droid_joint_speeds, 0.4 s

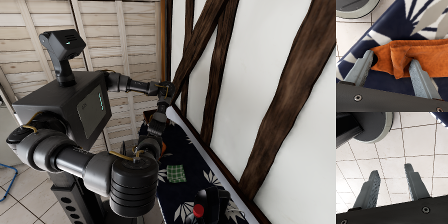R joints 98 26 -117 125 -68 5 115, 362 -199 1061, -21 -4 -98, 93 -33 -19, 40. L joints 83 8 -123 109 -66 -16 157, 381 128 936, -1 12 -99, 55 83 10, 58. Torso joints 918. Base. Camera 504 -624 1760, -5 85 -53, 100 6 1

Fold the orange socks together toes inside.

[0.00, 0.00, 0.00, 0.00, 0.00, 0.00, 0.00, 0.64, 0.00, 0.05, -0.01, 0.00, 0.02, 0.00, -0.06, 0.62, 0.000, 0.000, 0.000, 0.000]
